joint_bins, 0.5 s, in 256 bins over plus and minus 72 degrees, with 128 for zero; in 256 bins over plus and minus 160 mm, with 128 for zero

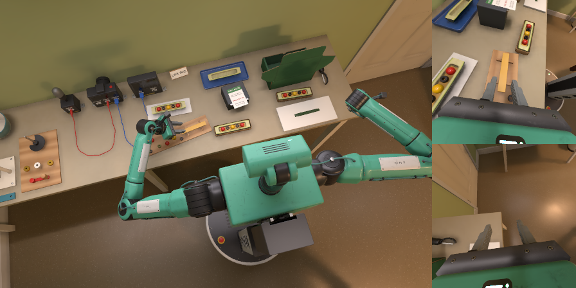R joints 76 106 -78 137 -120 101 114, 324 -586 187, 5 -57 -82, -100 -10 0, 57. L joints 11 53 -9 116 -87 80 -51, 484 274 79, 11 -70 -71, -99 -15 0, 33. Torso joints 637. Base. Camera -87 204 1461, 31 -5 -95, -23 -97 -2

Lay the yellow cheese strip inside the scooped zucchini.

128 128 128 128 128 128 128 133 129 125 125 128 125 127 129 76 128 128 128 128
